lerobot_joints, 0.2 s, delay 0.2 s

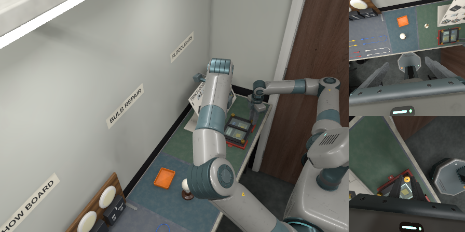R joints 43 88 -52 108 86 -82 152, 442 -585 54, 0 0 -100, -74 67 0, 30. L joints 139 12 -92 81 -43 104 -106, 460 -7 547, 0 0 -100, 0 -100 0, 128. Torso joints 663. Base. Camera 208 673 1329, 38 -60 -71, -87 -49 -6
{"right_j1.pos": 43.2, "right_j2.pos": 87.8, "right_j3.pos": -51.7, "right_j4.pos": 108.2, "right_j5.pos": 85.7, "right_j6.pos": -82.0, "right_j7.pos": 152.0, "right_grip.pos": 23, "left_j1.pos": 139.2, "left_j2.pos": 12.2, "left_j3.pos": -92.0, "left_j4.pos": 81.1, "left_j5.pos": -42.9, "left_j6.pos": 104.5, "left_j7.pos": -105.6, "left_grip.pos": 100, "t1.pos": 663.3, "forward.pos": 0.0, "left.pos": 0.0, "turn_left.pos": 0.0}

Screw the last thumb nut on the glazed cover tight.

{"right_j1.pos": 42.4, "right_j2.pos": 87.6, "right_j3.pos": -50.8, "right_j4.pos": 107.8, "right_j5.pos": 85.9, "right_j6.pos": -82.4, "right_j7.pos": 92.7, "right_grip.pos": 23, "left_j1.pos": 139.2, "left_j2.pos": 12.2, "left_j3.pos": -92.0, "left_j4.pos": 81.1, "left_j5.pos": -42.9, "left_j6.pos": 104.5, "left_j7.pos": -105.6, "left_grip.pos": 100, "t1.pos": 663.3, "forward.pos": -0.1, "left.pos": -0.1, "turn_left.pos": 0.0}
